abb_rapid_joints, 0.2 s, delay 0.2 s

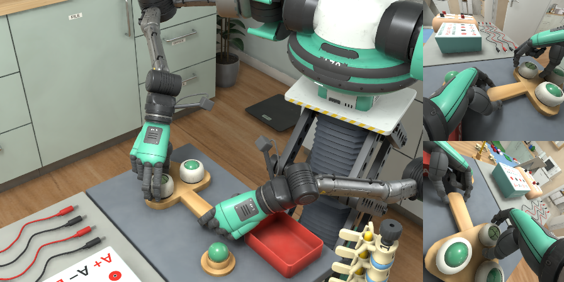R joints 80 73 -89 121 56 -47 35, 481 -218 43, 0 0 -100, 92 39 -1, 68, tips 15 5 124, 24 88 125, 6 88 126, -10 41 66, -21 39 59. L joints 24 13 -33 104 40 -58 34, 473 -80 17, -19 -65 -74, -96 27 0, 20, tips 16 -22 124, 15 -69 125, 7 -45 63, -11 -42 56, -22 -42 51. Torso joints 227. Base. Camera 1106 372 767, -66 -48 -58, -59 81 1
T_ROB_R: MoveAbsJ [80.4,73.4,-89.1,120.7,56.3,-46.8,35.5], vmax, fine, tool0;
T_ROB_R: g_MoveTo 68.3;
T_ROB_R: Set_thumb [14.9,4.9,124.4];
T_ROB_R: Set_index [23.7,87.9,125.4];
T_ROB_R: Set_middle [6.3,88.5,125.6];
T_ROB_R: Set_ring [-9.7,40.7,65.8];
T_ROB_R: Set_little [-21.2,39.0,59.4];
T_ROB_L: MoveAbsJ [23.7,13.2,-33.4,103.6,39.8,-58.0,33.9], vmax, fine, tool0;
T_ROB_L: g_MoveTo 20.1;
T_ROB_L: Set_thumb [15.7,-21.9,124.2];
T_ROB_L: Set_index [15.1,-69.1,125.3];
T_ROB_L: Set_middle [6.6,-44.9,62.6];
T_ROB_L: Set_ring [-10.5,-42.3,55.9];
T_ROB_L: Set_little [-22.1,-41.7,51.2];
Set_torso [227.0];
Set_base [0.0,0.0,0.0];

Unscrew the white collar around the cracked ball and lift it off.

T_ROB_R: MoveAbsJ [78.0,61.9,-87.2,123.5,36.3,-81.6,90.9], vmax, fine, tool0;
T_ROB_R: g_MoveTo 68.5;
T_ROB_R: Set_thumb [14.2,4.3,124.4];
T_ROB_R: Set_index [23.7,88.0,125.4];
T_ROB_R: Set_middle [6.2,89.0,125.6];
T_ROB_R: Set_ring [-9.8,40.8,65.5];
T_ROB_R: Set_little [-21.4,39.4,59.0];
T_ROB_L: MoveAbsJ [23.7,13.1,-33.5,103.4,39.8,-58.0,33.8], vmax, fine, tool0;
T_ROB_L: g_MoveTo 5.0;
T_ROB_L: Set_thumb [17.8,-52.1,114.2];
T_ROB_L: Set_index [19.3,-39.3,114.4];
T_ROB_L: Set_middle [6.6,-44.9,62.5];
T_ROB_L: Set_ring [-10.7,-42.5,55.6];
T_ROB_L: Set_little [-21.7,-41.7,51.2];
